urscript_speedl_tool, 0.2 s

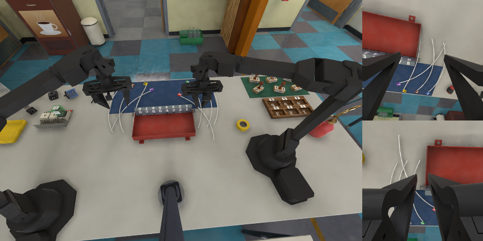R 78 485 405, 0 100 -8, -99 -1 -17, 17. L -244 440 373, -1 100 -2, -98 -1 -21, 66. Camera 654, 0 83 56, 100 0 0

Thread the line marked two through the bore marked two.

speedl(in_tool([0.083, -0.148, 0.191, 0.00, 0.20, 0.10]), a=5) # right
rq_move(191) # right
speedl(in_tool([0.000, 0.000, 0.000, 0.00, 0.00, 0.00]), a=5) # left
rq_move(0) # left
